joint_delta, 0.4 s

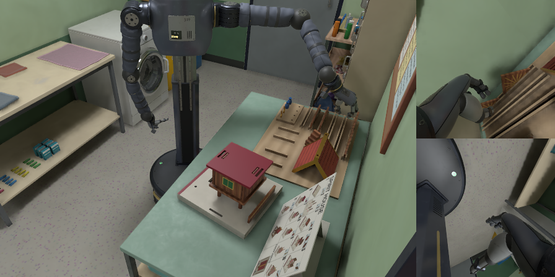R joints -6 14 -100 26 -84 31 -101, -157 -172 558, -63 68 -39, -27 -65 -71, 96, tips 15 -12 123, 21 106 124, 4 106 125, -13 107 122, -28 104 102. L joints 91 88 -123 76 -133 50 -111, 383 755 989, -21 19 -96, -54 -84 -5, 26, tips 15 -26 125, 24 -67 125, 6 -67 125, -10 -40 66, -22 -39 59. Torso joints 842. Base. Camera 1608 60 1821, -78 4 -62, 4 100 1

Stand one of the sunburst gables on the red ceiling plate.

R500500500500500500499500 L439499485351575376414499t500500500i500499501m500499500r500500500l500500500 B500500500
